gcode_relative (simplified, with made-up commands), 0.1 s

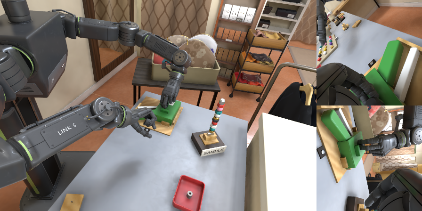R 478 -232 118, 64 -18 -75, 42 90 14, 13, tips 12 21 105, 13 58 106, 6 36 62, -8 34 55, -18 33 50. L 553 -9 56, -1 -1 -100, 48 88 -1, 17, tips 14 -24 104, 21 -54 106, 5 -54 105, -9 -36 47, -18 -35 43. Base. Camera 439 -676 585, 9 77 -63, 100 -6 8

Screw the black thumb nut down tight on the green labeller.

T1 G91 G1 X0.0 Y0.0 Z0.0 A0.0 B0.0 C0.0 S13.1
T2 G91 G1 X-0.2 Y0.3 Z0.2 A0.1 B-0.1 C1.0 S2.1
T2 M100 (thumb) 0.0 4.1 2.4
T2 M100 (index) 0.6 -2.4 0.9
T2 M100 (middle) 0.0 -1.7 1.2
